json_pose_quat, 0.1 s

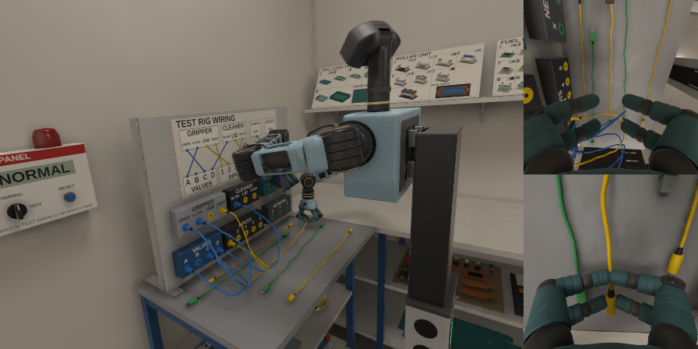R 453 -288 25, 0 0 -100, 100 7 0, 0, tips 19 -5 106, 19 5 106, -19 12 107, -19 -11 107. L 435 -43 260, 0 0 -100, -100 -6 0, 24, tips 18 20 109, 19 -20 109, -19 -20 109, -19 20 109. Base. Camera -189 874 602, 60 -76 -23, -79 -60 -8
{"right": {"position": [0.453, -0.288, 0.025], "rotation": [0.000, -0.684, -0.730, -0.001], "gripper": 0.000, "thumb": [0.019, -0.005, 0.106], "index": [0.019, 0.005, 0.106], "middle": [-0.019, 0.012, 0.107], "ring": [-0.019, -0.011, 0.107]}, "left": {"position": [0.435, -0.043, 0.260], "rotation": [0.001, -0.729, 0.684, 0.002], "gripper": 0.024, "thumb": [0.018, 0.020, 0.109], "index": [0.019, -0.020, 0.109], "middle": [-0.019, -0.020, 0.109], "ring": [-0.019, 0.020, 0.109]}, "base": [0.000, 0.000, 0.000]}

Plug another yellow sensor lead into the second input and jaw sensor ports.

{"right": {"position": [0.455, -0.319, 0.026], "thumb": [0.019, 0.005, 0.096], "index": [0.019, -0.011, 0.090], "middle": [-0.019, -0.007, 0.090], "ring": [-0.019, 0.006, 0.091]}, "left": {"position": [0.435, -0.040, 0.229], "rotation": [0.000, -0.728, 0.685, 0.002], "ring": [-0.019, 0.021, 0.109]}}
